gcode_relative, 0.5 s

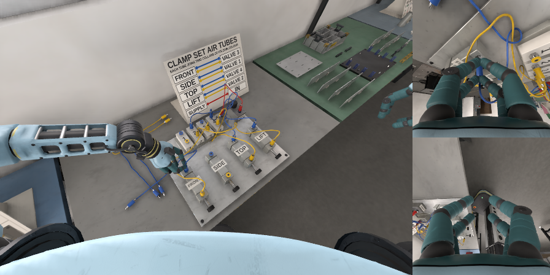R 444 -546 286, -8 12 -99, -83 -56 0, 25, tips 19 -20 131, 19 21 131, -19 20 131, -19 -21 131. L 351 106 108, 3 -45 -89, 100 -1 4, 0, tips 19 4 132, 19 -7 133, -19 -10 132, -19 3 132. Base. Head 2 57. Camera 123 1 656, 54 2 -84, 3 -100 0

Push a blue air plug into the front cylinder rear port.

T1 G91 G1 X-0.4 Y0.0 Z0.2 A0.0 B0.0 C0.0 S24.6
T2 G91 G1 X-1.1 Y-0.3 Z-20.9 A0.0 B0.0 C0.0 S0.4
